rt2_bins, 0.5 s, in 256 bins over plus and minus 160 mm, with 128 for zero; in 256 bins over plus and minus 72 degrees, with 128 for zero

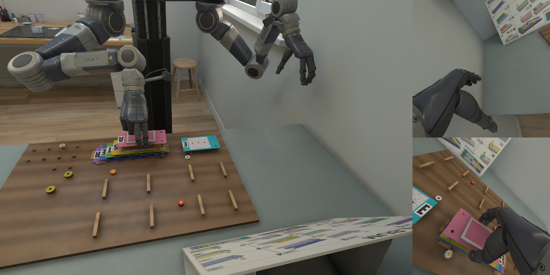R 443 -205 876, 0 -3 -100, 97 -25 1, 69, tips 15 5 124, 24 89 125, 6 89 125, -10 41 61, -22 40 55. L 495 337 1033, 4 1 -100, -99 -10 -4, 96, tips 15 12 123, 21 -106 124, 4 -106 125, -13 -107 122, -28 -104 102. Base. Camera 1000 -305 1311, -67 41 -62, 46 88 8

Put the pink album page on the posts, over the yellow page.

0 129 128 126 128 128 128 111 128 128 128 128 128 128 128 128 128 128 128 128 128 128 128 128 128 128 128 128 128 0 128 128 128 128 128 128 128 128 128 128 128 128 128 128 128 128 128 128
